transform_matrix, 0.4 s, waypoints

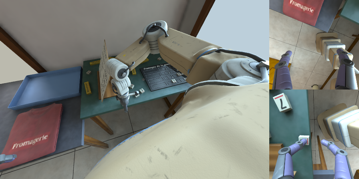R 312 -169 891, 0 0 -100, -88 47 0, 40, tips 0 -29 146, 0 28 146. L 286 293 1126, 0 0 -100, 0 -100 0, 126, tips 0 75 146, 0 -74 147. Base. Head -40 54. Camera 73 -46 1432, 45 -38 -81, -64 -77 0
right matrix: -0.467 -0.884 0.002 0.312 -0.884 0.467 -0.005 -0.169 0.003 -0.004 -1.000 0.891; gripper: 0.040; thumb: 0.000 -0.029 0.146; index: 0.000 0.028 0.146
left matrix: 1.000 0.001 -0.002 0.286 0.001 -1.000 -0.002 0.293 -0.002 0.002 -1.000 1.126; gripper: 0.126; thumb: 0.000 0.075 0.146; index: 0.000 -0.074 0.147
base: 0.000 0.000 0.000
head: -0.700 0.936

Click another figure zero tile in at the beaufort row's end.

right matrix: -0.469 -0.883 -0.007 0.342 -0.883 0.469 -0.004 -0.178 0.007 0.004 -1.000 0.902; gripper: 0.041; thumb: 0.000 -0.029 0.147
left matrix: 1.000 0.001 -0.002 0.286 0.001 -1.000 -0.003 0.293 -0.002 0.003 -1.000 1.126
